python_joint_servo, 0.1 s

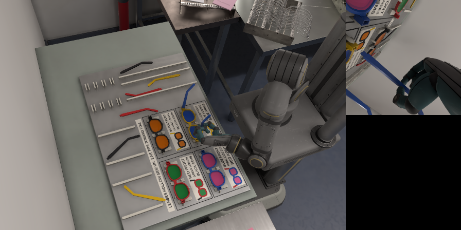R joints -22 30 21 141 87 -98 -94, 356 -3 132, 9 -99 -9, 99 9 7, 0, tips 15 29 90, 16 46 92, 6 37 56. Torso joints 569. Base. Camera 715 460 1088, -25 -46 -85, -93 35 9
arm.servo_j([-0.392, 0.531, 0.370, 2.463, 1.521, -1.716, -1.648])
arm.gripper.move(0.000)
arm.move_thumb(0.015, 0.029, 0.090)
arm.move_index(0.016, 0.046, 0.092)
arm.move_middle(0.006, 0.037, 0.056)
torso.move(0.569)
base.move(0.000, 0.000, 0.000)

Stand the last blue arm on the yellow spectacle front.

arm.servo_j([-0.394, 0.537, 0.368, 2.458, 1.520, -1.721, -1.655])
arm.move_thumb(0.016, 0.032, 0.089)
arm.move_index(0.016, 0.043, 0.090)
arm.move_middle(0.006, 0.037, 0.057)
